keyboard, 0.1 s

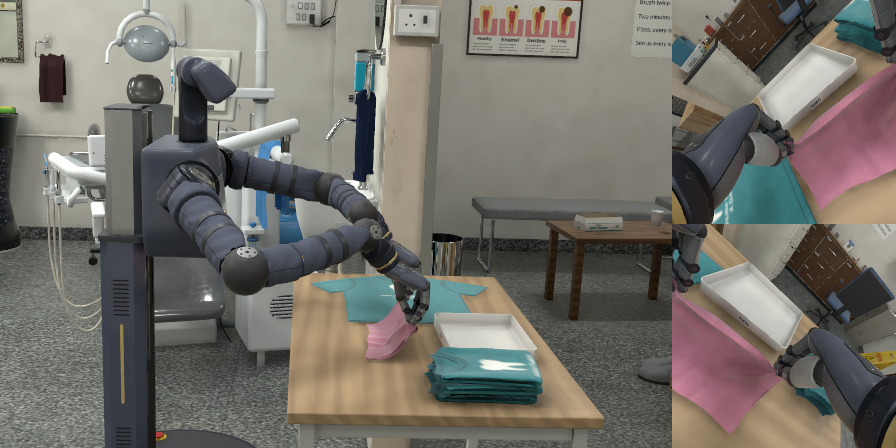R 188 604 1860, 4 100 1, 99 -4 14, 0, tips 15 45 124, 22 52 126, 6 46 124, -13 47 122, -27 49 109. L 189 612 2062, 3 100 -1, -99 3 11, 0, tips 16 -41 125, 22 -54 127, 6 -49 126, -12 -47 121, -28 -49 109. Base. Camera 705, 1 21 98, 100 -3 0

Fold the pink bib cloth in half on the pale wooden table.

R> r7 L> d1 r6
